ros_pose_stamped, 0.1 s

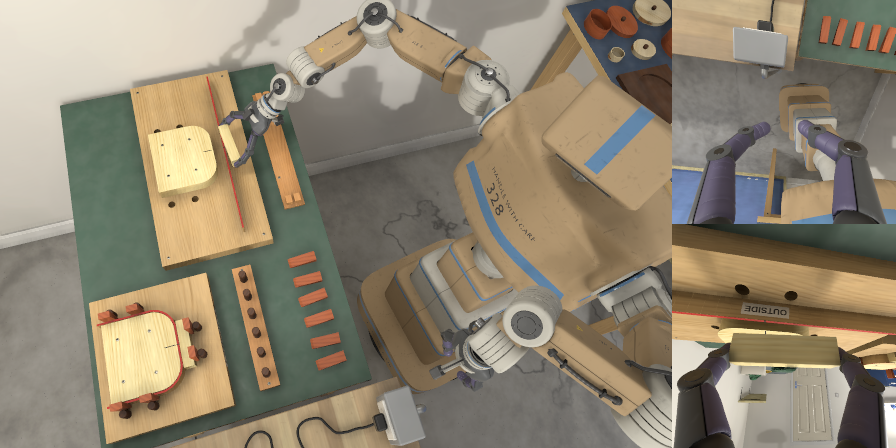R 537 -574 116, 71 -5 -70, 7 100 0, 109, tips 0 -63 146, 0 63 147. L 360 190 333, 0 0 -100, 0 -100 0, 32, tips 0 24 146, 0 -24 147. Base. Camera 677 174 1327, -22 -32 -92, -89 45 6
right_pose: {position: {x: 0.5371, y: -0.5739, z: 0.1165}, orientation: {x: 0.031, y: 0.921, z: -0.014, w: 0.389}}
right_gripper: {position: 0.1095}
right_thumb: {thumb_x: 0.0000, thumb_y: -0.0630, thumb_z: 0.1465}
right_index: {index_x: 0.0000, index_y: 0.0631, index_z: 0.1470}
left_pose: {position: {x: 0.3597, y: 0.1895, z: 0.3330}, orientation: {x: -1.000, y: 0.000, z: 0.001, w: 0.001}}
left_gripper: {position: 0.0316}
left_thumb: {thumb_x: 0.0000, thumb_y: 0.0245, thumb_z: 0.1461}
left_index: {index_x: 0.0000, index_y: -0.0237, index_z: 0.1465}
base: {forward: 0.0000, left: 0.0000, turn_left: 0.000}

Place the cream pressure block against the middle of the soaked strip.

right_pose: {position: {x: 0.5239, y: -0.5959, z: 0.0916}, orientation: {x: 0.075, y: 0.913, z: -0.031, w: 0.400}}
right_gripper: {position: 0.0946}
right_thumb: {thumb_x: 0.0000, thumb_y: -0.0340, thumb_z: 0.1476}
right_index: {index_x: 0.0000, index_y: 0.0170, index_z: 0.1451}
left_pose: {position: {x: 0.3599, y: 0.1898, z: 0.3329}, orientation: {x: -1.000, y: 0.000, z: 0.001, w: 0.001}}
left_gripper: {position: 0.0323}
left_thumb: {thumb_x: 0.0000, thumb_y: 0.0252, thumb_z: 0.1466}
left_index: {index_x: 0.0000, index_y: -0.0241, index_z: 0.1470}
base: {forward: -0.0001, left: 0.0001, turn_left: 0.000}
